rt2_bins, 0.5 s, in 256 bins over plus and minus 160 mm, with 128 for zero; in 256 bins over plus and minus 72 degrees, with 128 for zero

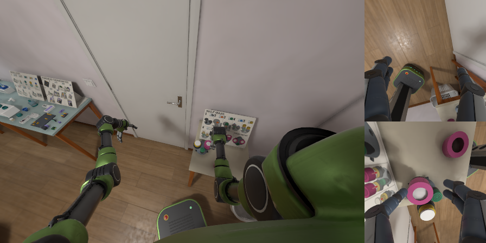R 482 -404 936, -12 8 -99, -83 54 14, 72, tips 0 -45 145, 12 44 147, -12 44 146. L 717 221 1031, 5 0 -100, 55 -84 3, 126, tips 0 75 145, 12 -74 147, -12 -74 147. Base. Camera 107 -23 1832, 59 -19 -79, -30 -95 0

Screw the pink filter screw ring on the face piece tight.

0 143 136 133 127 128 128 111 128 128 128 128 128 128 128 128 128 128 128 128 128 128 128 0 128 128 128 128 128 128 128 128 128 128 128 128
